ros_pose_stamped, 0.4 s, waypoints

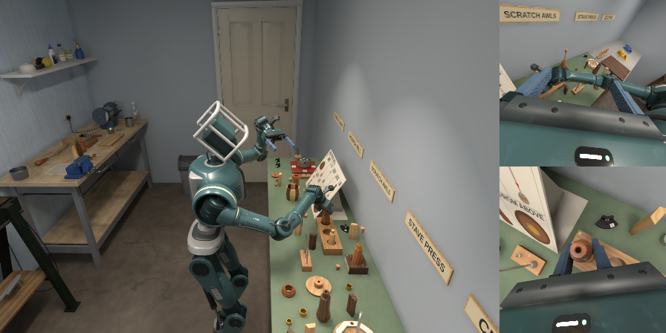R 594 133 116, 46 37 -81, 65 -76 2, 34. L 348 153 482, 53 -77 -35, -79 -60 12, 110. Base. Camera 254 -1254 1076, -5 89 -45, 100 4 -2
right_pose: {position: {x: 0.5935, y: 0.1329, z: 0.1156}, orientation: {x: -0.892, y: -0.331, z: -0.292, w: 0.097}}
right_gripper: {position: 0.0343}
left_pose: {position: {x: 0.3478, y: 0.1529, z: 0.4816}, orientation: {x: 0.752, y: -0.334, z: 0.485, w: 0.298}}
left_gripper: {position: 0.1100}
base: {forward: 0.0000, left: 0.0000, turn_left: 0.000}

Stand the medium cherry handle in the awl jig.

right_pose: {position: {x: 0.5938, y: 0.1327, z: 0.0894}, orientation: {x: -0.892, y: -0.331, z: -0.292, w: 0.097}}
right_gripper: {position: 0.0005}
